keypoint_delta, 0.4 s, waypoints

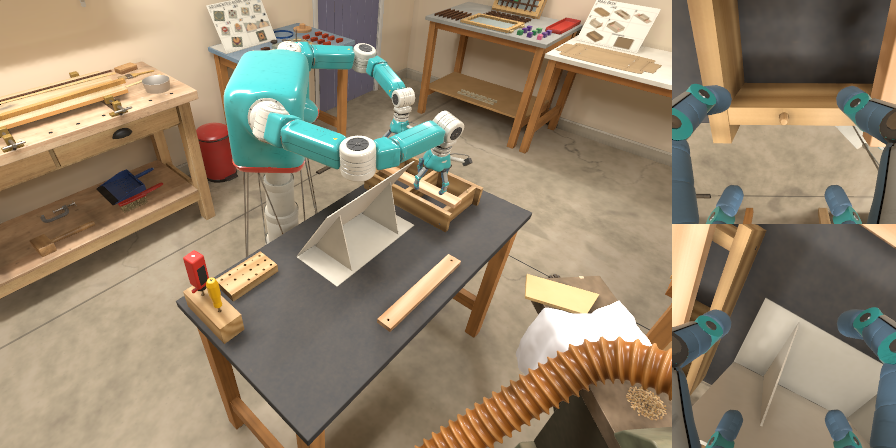R 308 771 1119, -4 98 18, -87 5 -49, 92, tips 0 -53 123, 53 0 123, 0 53 123, -53 0 123. L 262 894 1546, 0 100 1, 2 1 -100, 92, tips 0 53 123, 53 0 124, 0 -53 123, -53 0 124. Base. Camera 1033, 0 65 76, 100 -1 0

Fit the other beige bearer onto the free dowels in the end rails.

R469566368514505464502499515t500500500i500500500m500500500r500500500 L500500500500500496500500505t500500500i500500500m500500500r500500500 B500500500
